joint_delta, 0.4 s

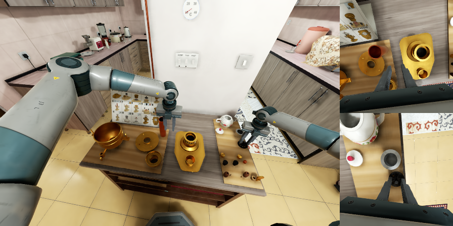R joints 51 67 -66 91 -105 78 -132, 549 -525 840, 0 0 -100, -42 -91 0, 32. L joints 98 11 -111 96 -84 70 -110, 578 -22 977, 1 0 -100, -21 -98 0, 34. Torso joints 780. Camera 139 -6 1511, 73 -3 -68, -4 -100 0

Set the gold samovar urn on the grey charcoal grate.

R498502500502498495501468 L531665476601488503507500 T501
